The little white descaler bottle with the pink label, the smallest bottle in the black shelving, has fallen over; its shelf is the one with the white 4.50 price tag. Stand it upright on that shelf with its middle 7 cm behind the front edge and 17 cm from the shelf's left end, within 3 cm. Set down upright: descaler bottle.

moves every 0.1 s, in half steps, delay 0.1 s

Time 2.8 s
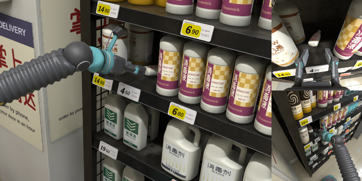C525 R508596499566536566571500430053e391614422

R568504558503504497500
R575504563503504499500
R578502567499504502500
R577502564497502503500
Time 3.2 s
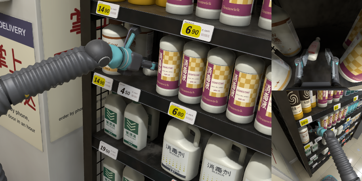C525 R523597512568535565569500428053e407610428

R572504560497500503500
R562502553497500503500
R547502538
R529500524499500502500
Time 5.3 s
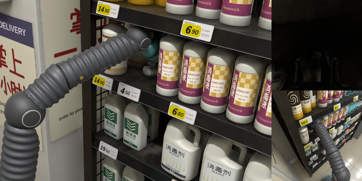C525 R542606529559558556569500428053e435610446

hold
hold
hold
hold
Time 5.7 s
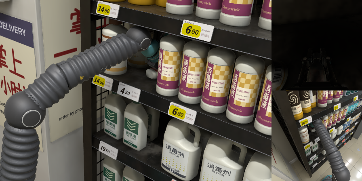C525 R542606529559558556569500428024e435610446

hold
R499498502503500499500
R495494502504500495500
R489490506505498493500
R484486506508496492500
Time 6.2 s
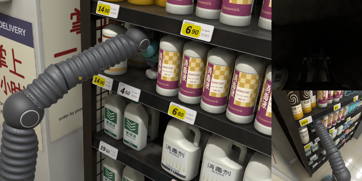C525 R541605529560554558569500428024e433610445

R482484507510496491500
R477478507513496486500
R475468507517496481500
R473460501520496480500
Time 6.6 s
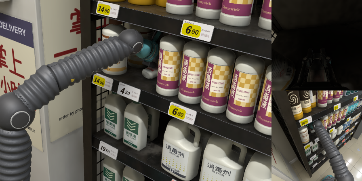C525 R537600531563543565572500430024e426609441

R470456493522496479500
R471454487522496479500
R471454481522498479500
R473458477522500479500
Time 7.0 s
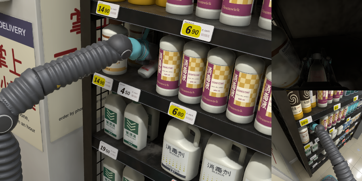C525 R531591528567521571573500432024e417609434

R477468477522500479500
R481476479520500480500
R482480481519500482500
R485484485515500485500
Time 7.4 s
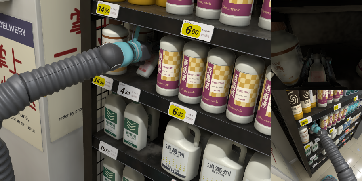C525 R526585524568500573573500432024e410609429

R490490489512500488500
R490492489512500488500
R490492489512500488500
R490492489512500488500
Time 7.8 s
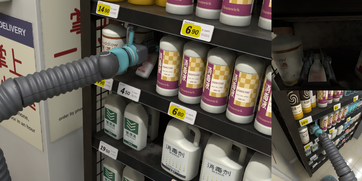C525 R524583521568488572573500432024e406610427

R486490487515500487500
R481490483515498485500
R478490480518498484500
R474492474523500477500
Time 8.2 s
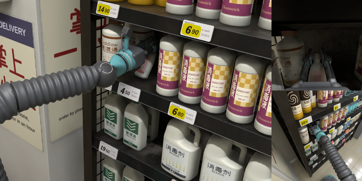C525 R520580517564469570574500432024e403611425

R475496472526502476500
R475502472522502479500
R476504474515500485500
R478506475503500497500
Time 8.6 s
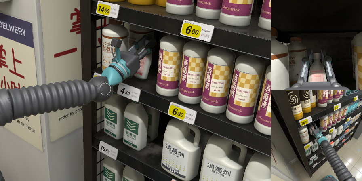C525 R515580512560452564573500432024e399612423

R481506479495500507500
R485506485492500508500
R493506490493500506500
R497506497
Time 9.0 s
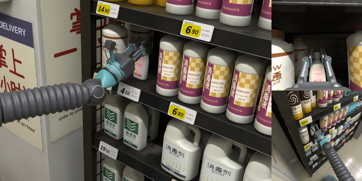C525 R512580508561455565573500432024e394613420

hold
hold
R496504498
R491504496499500502522
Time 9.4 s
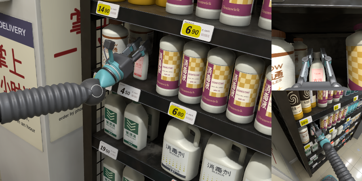C525 R511580507562456565573500432024e393613420

R493504497
R498504499
hold
hold
